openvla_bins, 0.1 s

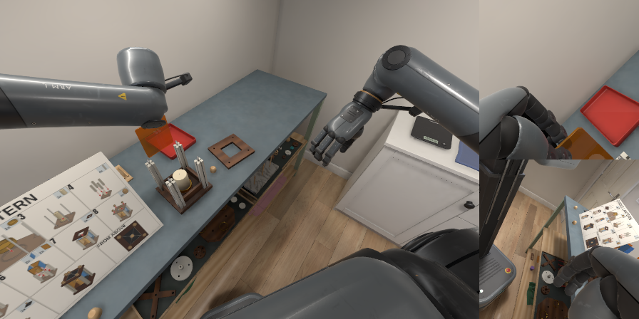R 263 -16 538, 0 66 75, -86 38 -33, 64, tips 17 6 124, 27 87 125, 6 87 125, -16 87 121. L -247 -109 556, -5 62 79, 67 60 -43, 0, tips 17 -39 123, 24 -53 125, 6 -52 124, -13 -49 120. Base. Camera 641, 0 -65 -76

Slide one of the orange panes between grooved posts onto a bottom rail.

128 128 128 128 128 128 170 128 128 128 128 128 128 128 128 128 128 128 128 129 131 131 128 129 129 0 128 128 128 128 128 128 128 128 128 128 128 128 128 128 128
